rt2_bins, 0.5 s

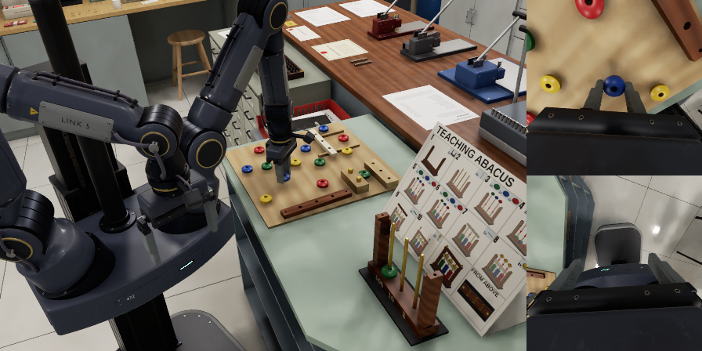R 307 16 1040, 0 0 -100, 0 -100 0, 110. L 1 502 788, 0 0 -100, 39 -92 0, 34. Base. Camera 927 -243 1613, -67 48 -57, 63 77 -9

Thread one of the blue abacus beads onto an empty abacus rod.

0 128 128 128 128 128 128 0 208 156 164 127 129 101 197 128 128 128
